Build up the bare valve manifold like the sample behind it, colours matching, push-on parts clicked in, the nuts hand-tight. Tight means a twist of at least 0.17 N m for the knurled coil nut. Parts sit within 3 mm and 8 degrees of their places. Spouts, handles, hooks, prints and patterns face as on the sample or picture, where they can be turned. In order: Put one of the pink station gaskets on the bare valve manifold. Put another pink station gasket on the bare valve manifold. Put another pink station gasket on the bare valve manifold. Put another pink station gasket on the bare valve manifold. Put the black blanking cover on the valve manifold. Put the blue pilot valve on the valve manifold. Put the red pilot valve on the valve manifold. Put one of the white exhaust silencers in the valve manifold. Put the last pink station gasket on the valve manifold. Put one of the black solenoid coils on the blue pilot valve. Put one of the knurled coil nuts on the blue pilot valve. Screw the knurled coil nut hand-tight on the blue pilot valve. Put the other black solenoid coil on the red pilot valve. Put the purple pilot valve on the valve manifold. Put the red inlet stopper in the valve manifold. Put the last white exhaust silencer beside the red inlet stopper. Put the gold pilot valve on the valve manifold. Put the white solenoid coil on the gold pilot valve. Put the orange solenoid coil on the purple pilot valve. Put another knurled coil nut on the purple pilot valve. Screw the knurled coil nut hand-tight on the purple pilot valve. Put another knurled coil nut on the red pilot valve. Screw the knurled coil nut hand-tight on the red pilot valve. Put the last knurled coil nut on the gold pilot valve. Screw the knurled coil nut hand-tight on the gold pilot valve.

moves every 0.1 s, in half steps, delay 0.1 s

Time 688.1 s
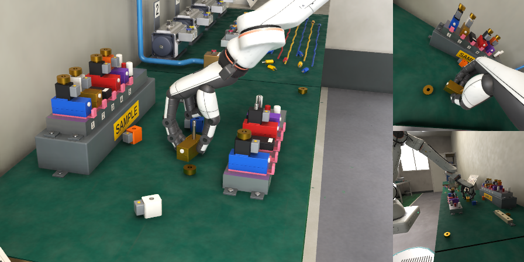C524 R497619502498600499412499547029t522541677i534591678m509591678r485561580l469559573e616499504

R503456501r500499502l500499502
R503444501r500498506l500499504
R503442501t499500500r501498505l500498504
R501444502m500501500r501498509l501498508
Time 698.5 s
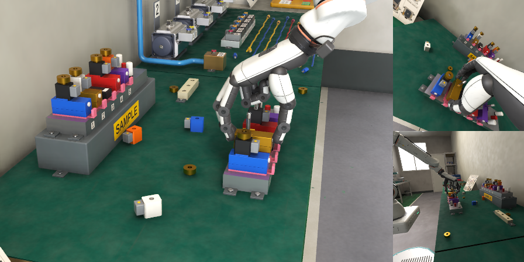C524 R530604484500600500403500524071t521521677i534614678m509614678r486560580l469560572e650493509

R501510502
R502510503
R501512502
R501516502
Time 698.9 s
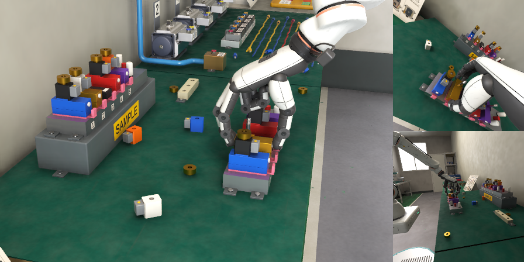C524 R530607483500600501403500523071t521521677i534613678m509613678r486560580l469560572e649493509

R503520501
R503524501
R503526501
hold
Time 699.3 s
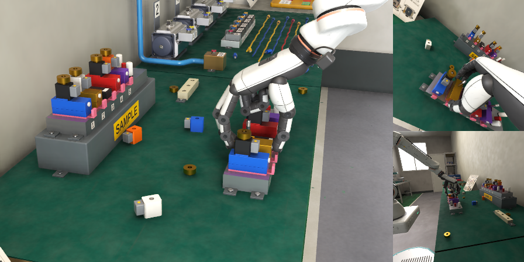C524 R530609483499600501403499523071t521520677i533612678m509612677r486560580l469560572e648493509

R504522502
R504516502
R504504502
R503504501
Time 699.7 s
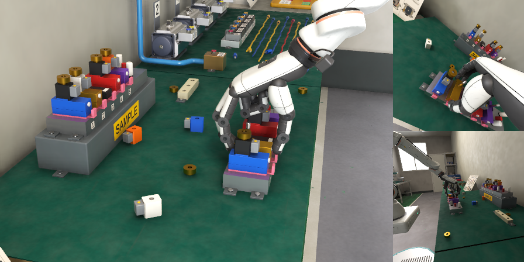C524 R530610483500600501403500523071t521520676i533612678m508612677r486560580l469560572e647493508

R503504501
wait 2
R503500501
R503496501
R503496501
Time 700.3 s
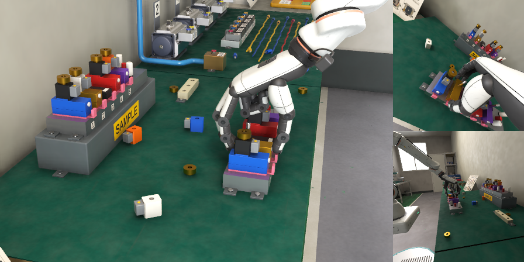C524 R530609483500600501403500523071t521520676i533613678m509613677r486560580l469560572e648493509

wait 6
R503494501
hold
hold
R503498501t501521497i499490499m500490498
R503502501t501500500i500499500m500499500
Rt500499500i500501500m500501500
R503500501t500499500i500502500m500501500
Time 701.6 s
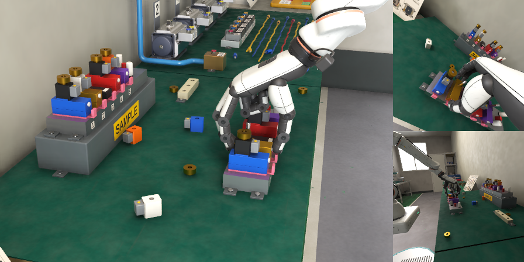C524 R530609483500600501403500523073t521520676i533614678m509614678r486560580l469560572e648493509

Rt500499500i500502500m500502500
R501496502t500498500i500502500m500502500
R501486502t500496500i500504500m500504500
R500474500i500503500
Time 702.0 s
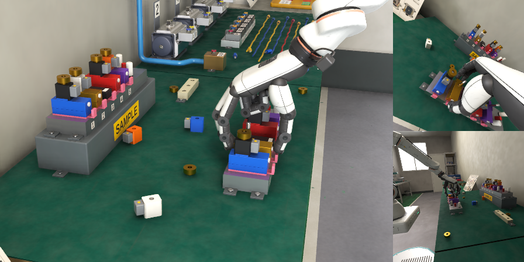C524 R530609483500600501403500523078t521517676i533617678m509617678r486560580l469560572e648493509

R500458500i500501500m500501500r500500504l501497503
R501446502i500498500m500498500r500498505l500498504
R501442502t500501500r500496506l501497508
R501446502r500498507l500499505
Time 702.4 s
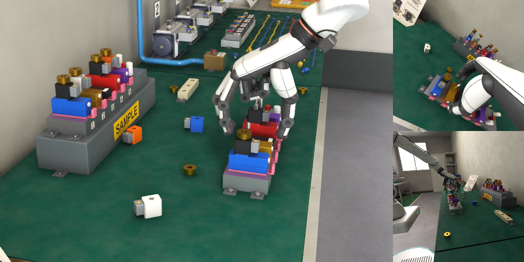C524 R530600483500600501403500523082t521514676i533618678m509618678r486559584l469557576e652493510

R501460502
R501474502t500501500r500500506l501500502
R501488502r500500503l501500502
Rr500500503l501500502
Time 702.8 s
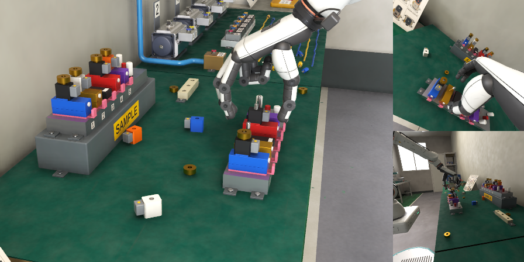C524 R530592483500600501403500523081t521515676i533617678m509617678r486557591l469556581e656493511

Rr500500502l500500503
hold
hold
Rt500497501i499505501m500493498
Rt500487502i496515502m498474485
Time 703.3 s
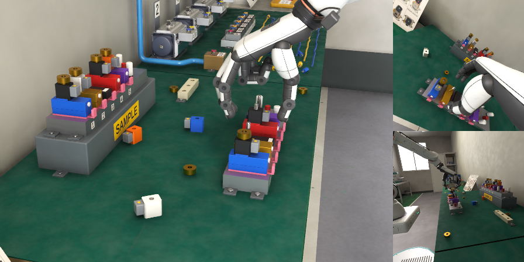C524 R530592483500600501403500523080t521516676i533617678m509617678r486557594l469556584e656493511

Rt500477500i492525500m498455461
Rt500475498i492523498m500454443
Rt500481497i497514497m498472449l501499501
Ri497511497m500488467
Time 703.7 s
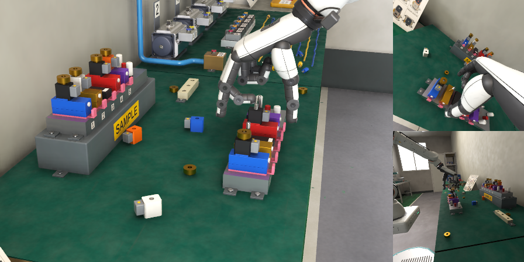C524 R530592483500600501403500523090t521494677i530638680m508574641r486557594l469556584e656493511

Ri495503498m502498487
Rm501500494
R500496500t500503501i495497500m501500497
R500490500t500508501i499493500
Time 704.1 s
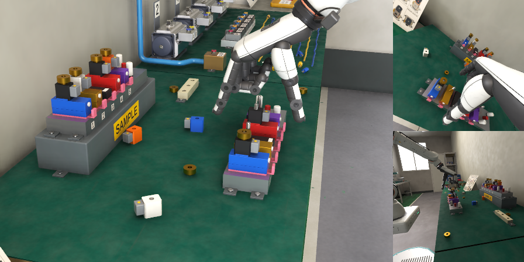C524 R530592483500600501403500523097t521484675i523643678m508562607r486557594l470555585e656493511

R499484498t500511502i500492500
R491480494500498500500t500512501i500492499
R482478486500494500500t500512500i500492499
R471480476500490500500t500510500i500490500
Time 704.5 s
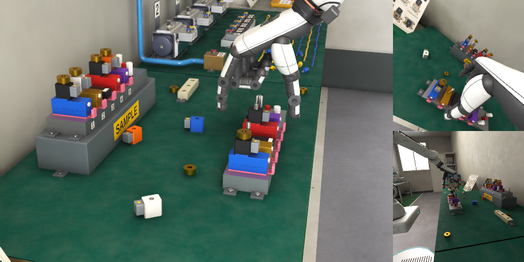C524 R529589483500600501403500523081t521495677i521633678m509562606r486557594l470555585e656493511

R462486469500488500500t500510500i500489500
R454494465500486500500t500510500i500488500
R452502461498484501500t500510500i500489500
R451506460498482501500t500509500i500489500
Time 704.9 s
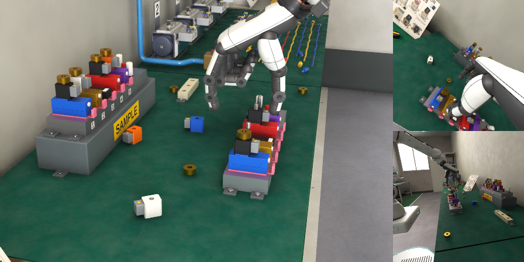C524 R521586476501600501401501514061t521508677i521620678m509562606r486557594l470555585e648493509

R451508460499480503500t500509500i500489500
R450508461499480503500t500509500i500495500
R450508461498480501500t500510500i500496500
R451508462497480502500t500501499i500495499
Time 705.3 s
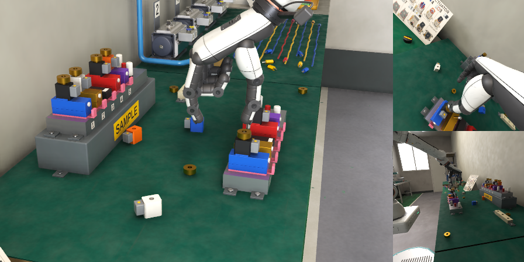C524 R510588467501600502400501499043t521520677i522607678m509562606r486557594l470555585e636494504

R451508462497480502500t501513498i502482497m500500497r500501497l500501497
R452508461497482502500t500503500i500499500m500501500r500501500l500500499
R451508460498482504500t500510499i500494499m500500499r500500499
R450510461498482504500t499498501i498509502m500500502r500500502l500500502
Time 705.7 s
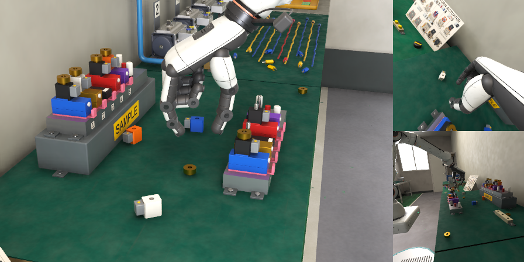C524 R501590459501600502401501486030t522528676i523596677m509562604r486557592l470556583e624497500

R451510462497482502500
R453516463497482502500i499506501
R457524465498484501500
R462536469498488501500
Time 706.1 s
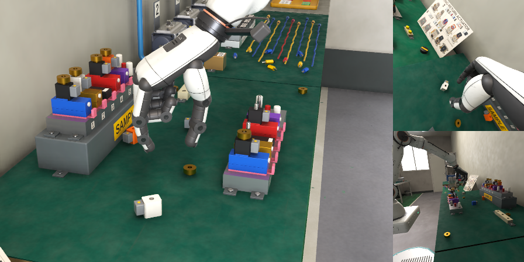C524 R489594448501600501404501471033t521529677i521604679m509562605r486557594l469556585e612501496

R468544475497492502500
R478546483498494504500
R488544491
R495542496
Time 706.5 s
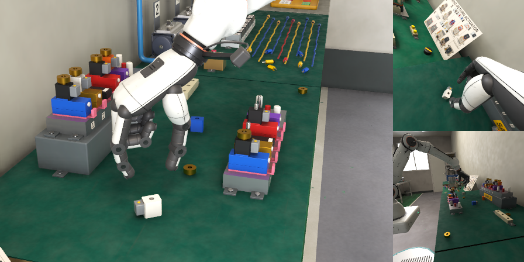C524 R481603442501600501407501463033t521529677i521604678m509562606r486557594l469556585e602507493

R500534500498500501500
R503522501
R501512502
R501504502
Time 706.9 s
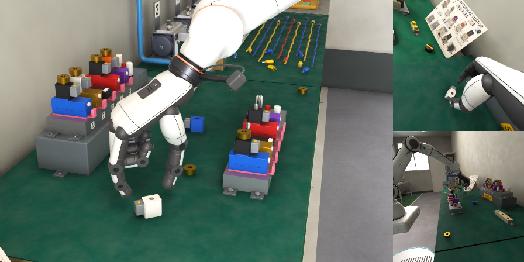C524 R480611441501600501407501463033t521529677i521604678m509562606r486557594l469556585e600509492

hold
hold
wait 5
R506508501
R506520501500498500500
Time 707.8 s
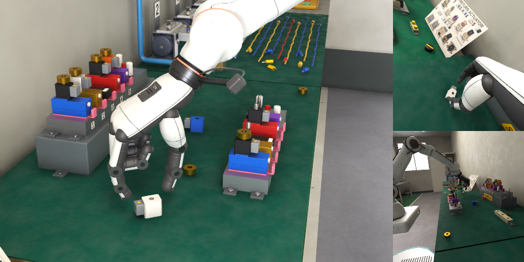C524 R480612441500600500407500463033t521529677i521604678m509562606r486557594l469556585e599509492

R503526501
R501522502
R503518501
R503512501
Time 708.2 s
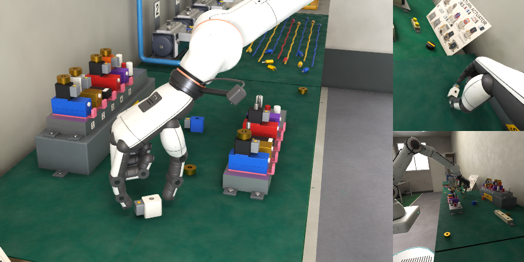C524 R480617441501600501407501462033t521529677i521604678m509562606r486557594l469556585e598511491

hold
hold
hold
R501498502t500507500i500494500
hold
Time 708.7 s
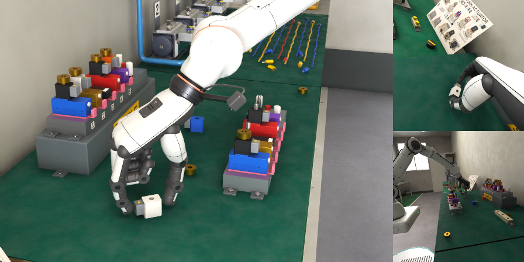C524 R480619441500600500407501462033t521529677i521604678m509562606r486557594l469556585e597511491

Ri500494500
Rt500505500i500494500
Rt500500499i500497500
Rt501508498i501491498m500500498r500500498l501500498
